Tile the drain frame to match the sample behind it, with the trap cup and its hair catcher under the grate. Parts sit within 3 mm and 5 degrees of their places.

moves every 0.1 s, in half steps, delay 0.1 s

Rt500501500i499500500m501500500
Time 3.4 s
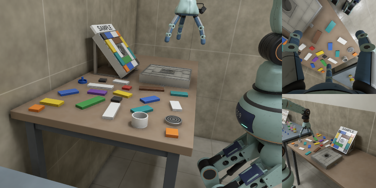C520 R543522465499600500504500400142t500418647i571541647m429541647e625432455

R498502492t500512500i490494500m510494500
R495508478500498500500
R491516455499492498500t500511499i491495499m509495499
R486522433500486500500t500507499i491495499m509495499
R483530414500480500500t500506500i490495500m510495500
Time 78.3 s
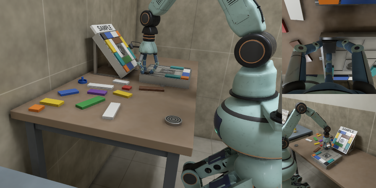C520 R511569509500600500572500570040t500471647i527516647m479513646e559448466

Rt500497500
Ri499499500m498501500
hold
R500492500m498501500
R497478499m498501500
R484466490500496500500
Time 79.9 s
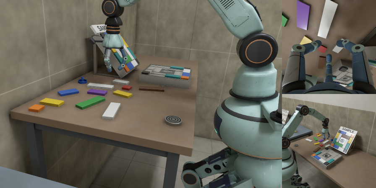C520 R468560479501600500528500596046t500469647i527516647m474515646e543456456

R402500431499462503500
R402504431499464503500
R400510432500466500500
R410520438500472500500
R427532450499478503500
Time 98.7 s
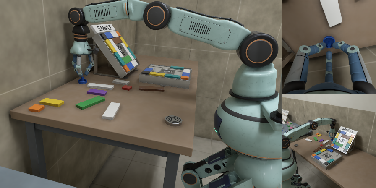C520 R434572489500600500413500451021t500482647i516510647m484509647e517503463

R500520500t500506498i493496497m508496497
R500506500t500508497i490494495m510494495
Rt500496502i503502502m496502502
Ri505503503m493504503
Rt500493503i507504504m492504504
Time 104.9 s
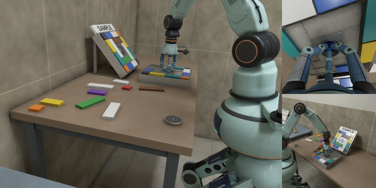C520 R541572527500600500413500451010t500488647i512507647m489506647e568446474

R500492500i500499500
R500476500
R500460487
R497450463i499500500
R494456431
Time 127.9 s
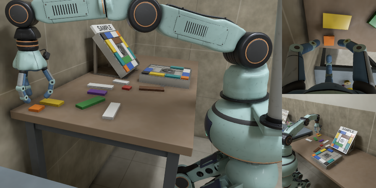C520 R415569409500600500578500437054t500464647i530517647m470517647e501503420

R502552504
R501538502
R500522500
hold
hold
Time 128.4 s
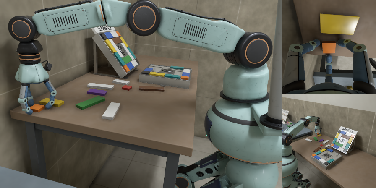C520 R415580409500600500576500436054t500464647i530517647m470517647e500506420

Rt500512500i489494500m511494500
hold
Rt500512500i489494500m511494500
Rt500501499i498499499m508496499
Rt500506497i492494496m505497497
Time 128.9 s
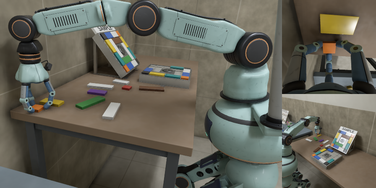C520 R415579409500600500576500436038t500473648i524515648m478513648e500506420

Rt500511495i486490493m511494494
Rt500515494i481488491m514492492
hold
R500494500i483488492
R500480500m512493494
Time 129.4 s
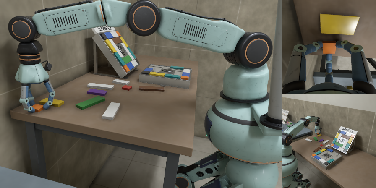C520 R415580409500600500576500436035t500473646i523514646m481511645e500506420

R505456504501504502500t500512496i486489494m510495496
R514432513500510500500t500510497i489490495m507496497
R532424531500514500500
R557432554500520500500
R578450570500524500500t500511496i488490494m508495496
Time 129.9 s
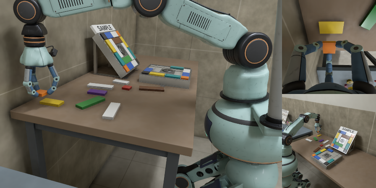C520 R422564416499600500569500428036t500473647i524514646m480511646e507484424

R588474581499526498500t500513495i486488493m510494495
R592492583501528497500t500514495i485487493m511494495
R590498584501528497500t500515494i484487492m512493494
R592498583501530497500
R592500583501532497500
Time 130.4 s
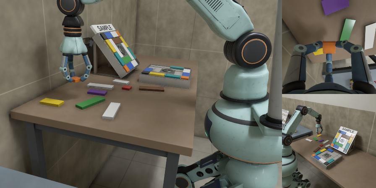C520 R444560437499600500550500413035t500473646i524514646m481511645e521463434

R590500584502532499500
R590500584500534500500
R590500584499534498500
R591500586501534497500
R590500584501536497500
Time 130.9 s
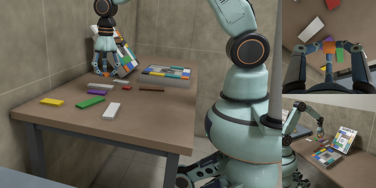C520 R471560462499600500517500401035t500473646i524514646m481511645e540448444

R589498583501536497500i484486492m511493495
R588498585502536499500
R587500588502536499500
R584500590501534497500
R580500592501534497500
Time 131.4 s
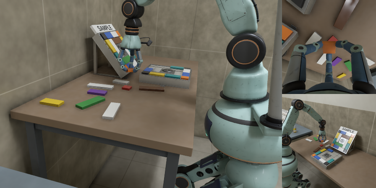C520 R493560484499600500486500401035t500473646i524514646m481511645e550443448

R577500598501534497500
R573500600502534499500
R567500605502532499500i484485492m510494496
R560500609501532497500
R551502613501530497500
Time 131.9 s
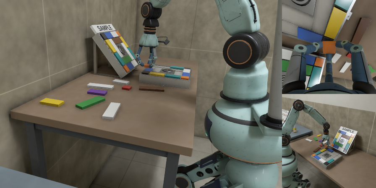C520 R513560511499600500456499410035t500473646i524514646m481511645e555443456

R539502617502528499500
R528502621502526499500
R521502624502526499500
R515504618502522499500
R512510599502516499500
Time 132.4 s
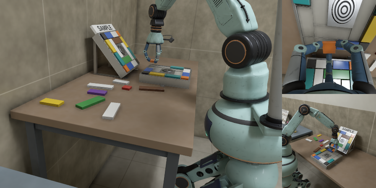C520 R522560543500600499434499425035t500473646i524514647m481511646e554451474

R509514574502512499500
R505518545
R503516523503502501500t501513495i487487493m506496498
R500508509t501511496i489488495m503497499
Ri489488494
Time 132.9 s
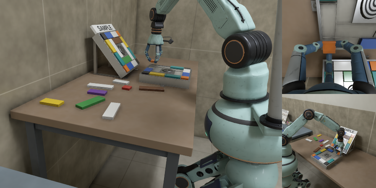C520 R523564558500600500429500430035t500473646i524514647m480512646e553461487

Ri488488494
R500500500t501512495
hold
hold
hold
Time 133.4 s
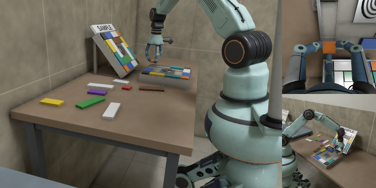C520 R523564558500600500429500430036t500473646i524514647m480512646e553461487

R500510500500502500500
R500518500
R500520500
R500518500
hold
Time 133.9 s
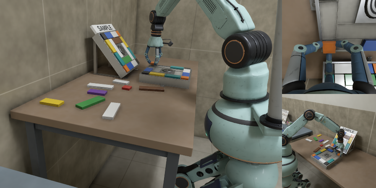C520 R523568558500600500428500430036t500473646i524514647m480512646e553462488

R500504500
R500500500
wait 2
Rt500506498i494493497m502498499
Rt500500501i499500500m501500500
Rt500498500i502501500m498501500
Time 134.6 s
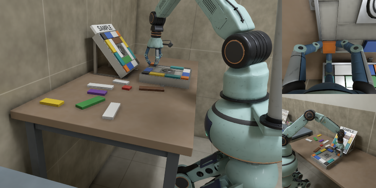C520 R523569558500600500428500430036t500473646i524514647m480512646e553463488

Rt500496500i504502500m496502500
Rt500497499
hold
Ri501500500m496502500
Ri499500500
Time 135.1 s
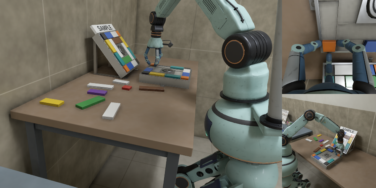C520 R523568558500600500428500430045t500469646i528516647m476514646e553463488

R500492500i499500500m497502500
R500478500500502500500
R495468485500512500500
R485466461500530500500
R477472442500546500500
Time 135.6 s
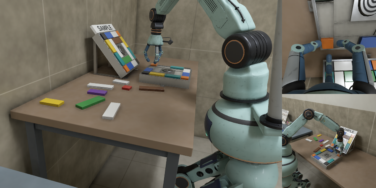C520 R522563555500600501423500436047t500468646i527516647m473516646e553460486

R474484432500558500500
R473492429498564501500
R474496432497566499500
R476498436499568498500
R478500439500568500500
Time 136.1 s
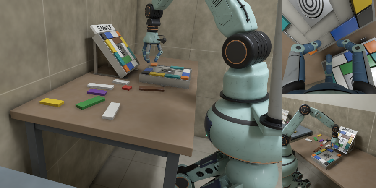C520 R515560535500600501400500494047t500468646i527516647m473516646e552451472

R477500442500566500500
R478500444498566501500
R476500445498566501500
R475500446500566500500
R473500447500566500500
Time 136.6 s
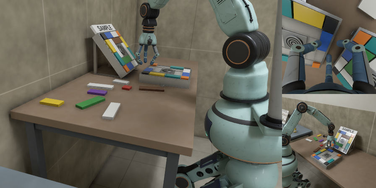C520 R509560521500600501413500548047t500468646i527516647m473516646e552447465

R472498449498566501500
R469500448498568501500
R466500450500566500500
R459500454500566500500
R451500457500568500500
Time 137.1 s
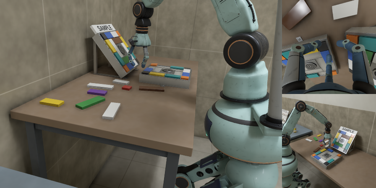C520 R501560507500600501458500591047t500468646i527516647m473516646e551445458

R443502464498568501500
R434506471498566501500
R434516480500562500500
R444532486501554502500
R463538490501538502500
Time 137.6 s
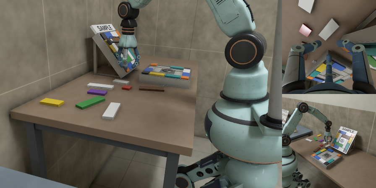C520 R484563499501600500518500598047t500468646i527516647m473516646e543449457

R483536493500522500500
R495528498500512500500
hold
hold
hold
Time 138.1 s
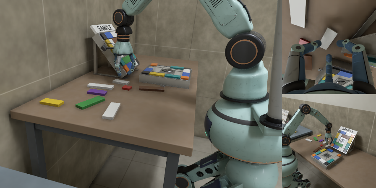C520 R481570498501600500533500594047t500468646i527516647m473516646e537454459

hold
R498526501501502502500t500495500i505503500m495503500
R498550501501504502500
R498552501
R500538500
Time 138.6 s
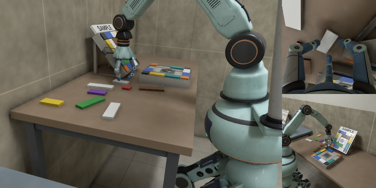C520 R480576498500600500535500594056t500464646i531518647m469518646e536456460

R502522499500500500500
hold
hold
Rt500510500i490494500m509494500
Rt500502500i496498500m503498500
Rt500505499i492495498m507496498
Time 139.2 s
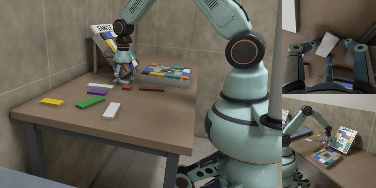C520 R480580498500600501535499594056t500465646i532518647m469518646e534458461

Rt500504498m505497498
R500494500t500508498i494496498m506496498
R500478500t500506499i494496499m505496499
R500452500500506500500t500506499i495496499
R500428500500514500500
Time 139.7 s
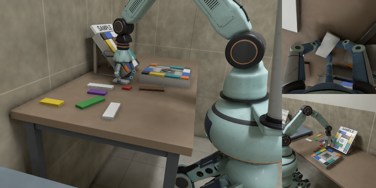C520 R481577498500600500535500594045t500467646i525516646m475516645e536456460

R500404500500522500500
R500386500499530498500t500507498i499496499m502496499
R498378501499536498500
R498376501500540500500
R525394501500542500500
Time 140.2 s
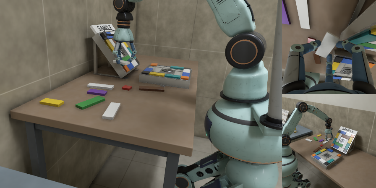C520 R480551498500600500555500583044t500467646i524516646m476516645e544448455

R569436503499544498500
R598468520499546498500
R602488547500548500500
R594498574500548500500i499495499m501495499
R579502594499548498500
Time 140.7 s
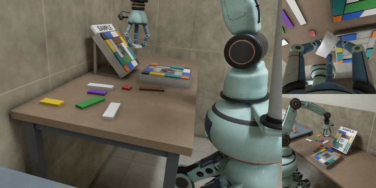C520 R499535503499600500585501553044t500467646i524516646m476516645e559439449

R568502607499548498500
R560502613501548497500
R554506614501546497500
R550512611502544499500
R540542587502540499500
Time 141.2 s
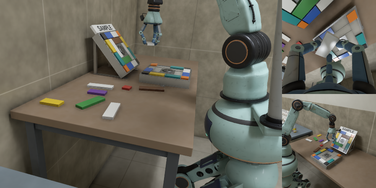C520 R518535534500600499600500506044t500467646i524515646m476515645e559444465

R521588545502538499500
R505610513502532499500
R498604501502526499500i500495499m500495499
R499582498502518499500
R499556498
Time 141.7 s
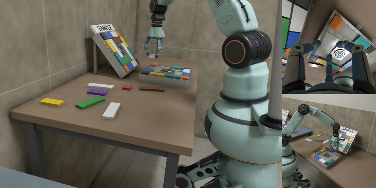C520 R522556543500600499597500477044t500467646i524515646m476515645e555451475

R499532498502502499500
R500512500
hold
R502500499501500502500
hold
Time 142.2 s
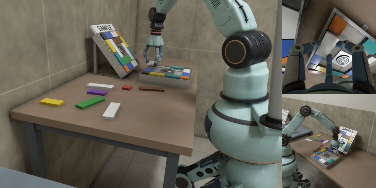C520 R522564543501600500596499474045t500467646i525515645m475515645e553454477

hold
hold
hold
R500508500
R500516500
R500520500
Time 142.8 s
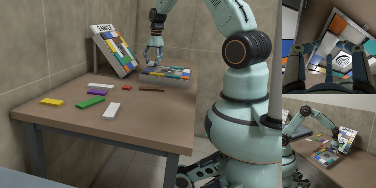C520 R522566543500600500596500474045t500467646i525515645m475515645e553454478

R500518500
R499512498
hold
R500500500
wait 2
Rt500504499i500498500m500498500
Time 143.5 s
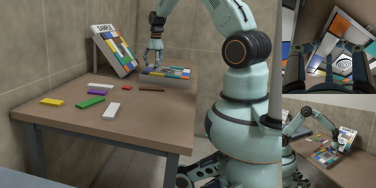C520 R522569542500600500596500474045t500466647i525515646m475515645e553455479

Rt500499500i499500500m501500500
Rt500498500i502501500m498501500
Rt500497500i503502500m497502500
hold
Rt500499500i504502500m496501500
Ri504501501m496501501
hold
